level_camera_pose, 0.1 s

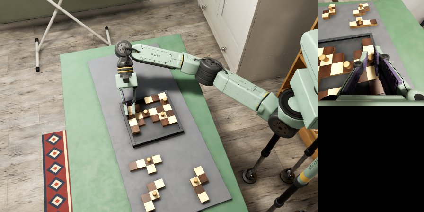R -127 1079 700, 10 61 -79, -99 0 -13, 15. Base. Camera 1163, -1 83 55, 100 1 0
R468770425510561421401500487015 B500500500

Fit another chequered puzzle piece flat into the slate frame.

R468771425510561421401500487000
